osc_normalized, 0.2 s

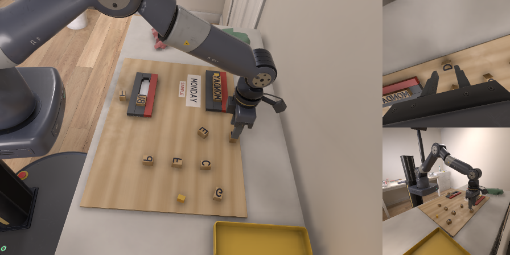R 671 -72 62, 0 0 -100, -21 -98 0, 41. Camera 414 -495 647, 17 59 -79, 98 -15 10

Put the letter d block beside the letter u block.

[0.021, -0.012, -0.006, -0.002, -0.001, 0.042, 0.26]
